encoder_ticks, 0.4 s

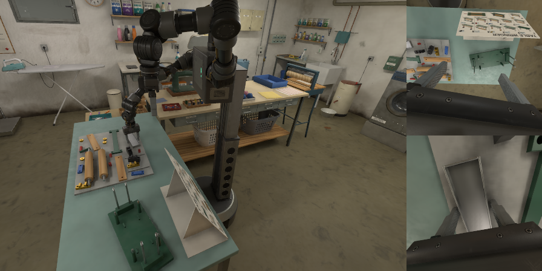R joints 72 -5 -132 40 -49 16 -141, 591 -101 846, 0 0 -100, 95 32 0, 66. L joints -16 136 18 105 -71 40 126, 427 486 1357, 0 0 -100, 0 100 0, 110. Torso joints 917. Base. Camera 433 1224 1668, -24 -82 -52, -97 25 5
2868,1989,548,2505,1490,2229,449,66,1861,3594,2247,3243,1237,2507,3482,110,917,0,0,2048

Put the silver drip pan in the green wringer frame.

2867,1987,547,2503,1491,2229,450,42,1862,3594,2247,3243,1237,2507,3482,110,917,0,0,2048
